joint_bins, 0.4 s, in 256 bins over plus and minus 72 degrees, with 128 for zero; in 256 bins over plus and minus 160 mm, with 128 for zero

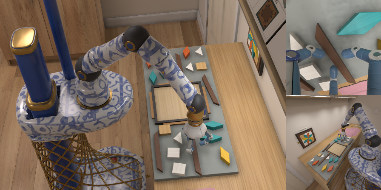R joints 32 41 -1 99 1 39 27, 468 -259 841, 0 0 -100, 50 -86 0, 39, tips 0 -28 133, 24 14 133, -24 14 133. Torso joints 529. Base. Camera 283 -1316 2230, 0 70 -71, 100 -6 -7

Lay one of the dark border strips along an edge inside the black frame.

130 128 128 127 128 129 126 70 128 128 128 128 128 128 128 128 128 128 128 128 128
